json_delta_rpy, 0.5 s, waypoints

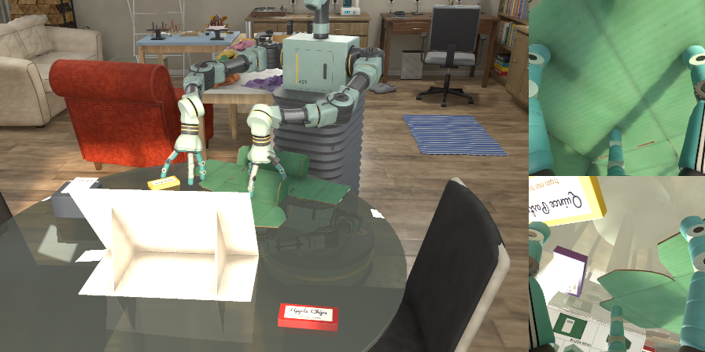R 707 -226 44, 31 3 -95, -23 97 -4, 142, tips 0 -82 146, 73 35 147, -71 41 147. L 593 6 15, 0 -1 -100, 100 -3 0, 142, tips 0 81 147, 72 -40 146, -69 -42 147. Base. Camera 2006 713 762, -82 -40 -41, -44 90 -2

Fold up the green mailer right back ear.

{"right": {"position": {"x": 2.2, "y": 15.9, "z": 32.1}, "rotation": {"roll": 0.8, "pitch": 0.1, "yaw": -0.8}, "thumb": {"thumb_x": 0.0, "thumb_y": 0.1, "thumb_z": 0.1}, "index": {"index_x": -3.0, "index_y": 16.3, "index_z": -2.4}, "middle": {"middle_x": 0.1, "middle_y": -0.1, "middle_z": 0.1}}, "left": {"position": {"x": -1.0, "y": -2.9, "z": -16.5}, "rotation": {"roll": 0.4, "pitch": 0.2, "yaw": 0.2}, "grip": 0.93, "thumb": {"thumb_x": 0.0, "thumb_y": -3.7, "thumb_z": 1.8}, "index": {"index_x": -17.0, "index_y": 8.7, "index_z": 6.2}, "middle": {"middle_x": 2.8, "middle_y": 16.6, "middle_z": 3.8}}, "base": {"forward": 0.1, "left": 0.0, "turn_left": 0.0}}
